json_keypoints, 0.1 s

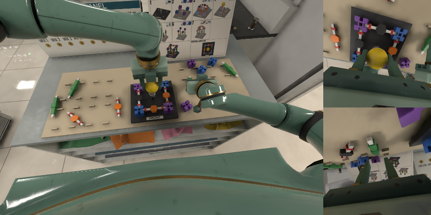R 487 -198 940, 82 -4 -57, 5 100 -1, 37. L 428 -3 997, 1 0 -100, 2 -100 0, 50. Base. Camera 120 -7 1388, 48 -5 -88, -11 -99 0
{"right": {"points": [388.9, -193.2, 1008.4, 486.0, -227.0, 940.2, 488.7, -169.8, 939.8]}, "left": {"points": [427.2, -3.0, 1117.4, 428.7, -38.5, 997.5, 427.2, 31.7, 997.3]}, "base": [0.0, 0.0, 0.000]}

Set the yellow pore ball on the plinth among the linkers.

{"right": {"points": [388.5, -192.1, 998.9, 485.9, -225.2, 930.7, 488.1, -167.8, 930.3]}, "left": {"points": [427.8, -2.1, 1112.9, 429.1, -32.7, 993.0, 427.8, 27.7, 992.8]}, "base": [0.1, -0.2, 0.000]}
